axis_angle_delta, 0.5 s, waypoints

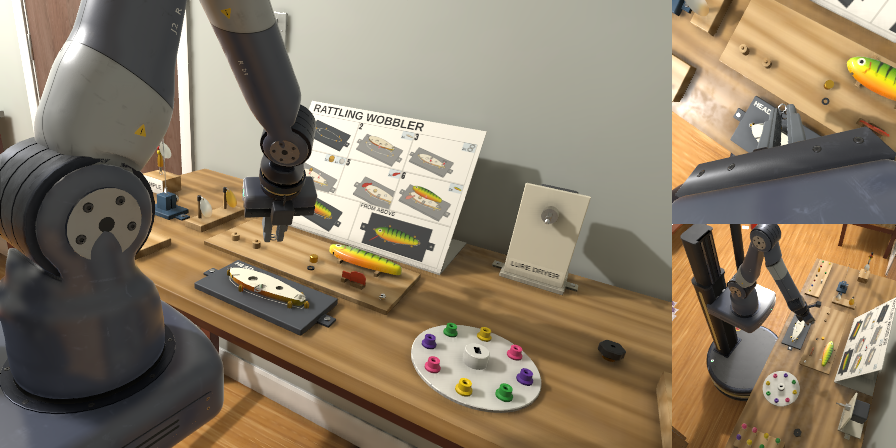R 416 89 88, 28 37 -88, 81 -59 1, 11. Base. Camera -111 -426 421, 75 54 -38, 61 -79 9

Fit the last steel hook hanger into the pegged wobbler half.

position: -3.1 -6.9 -0.6; rotation: -0.07 0.07 1.00 32.0; gripper: 1.0
